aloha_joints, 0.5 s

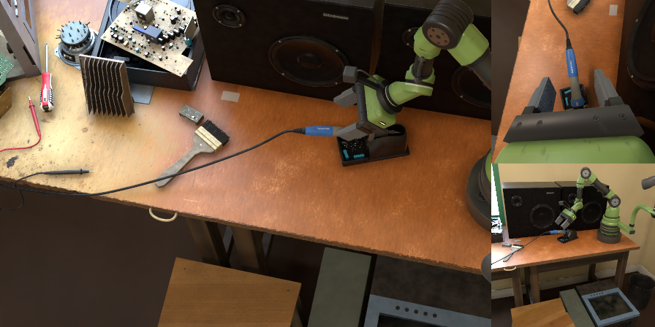R joints 21 45 133 -20 -56 -167, 349 -52 124, 74 18 -65, 27 -96 5, 66. Camera 208 779 1516, 20 -43 -88, -96 -25 -10
[0.364, 0.792, 2.313, -0.355, -0.977, -2.915, 0.70]

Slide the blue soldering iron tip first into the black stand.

[0.455, 0.622, 2.178, -0.962, -0.721, -2.560, 0.70]
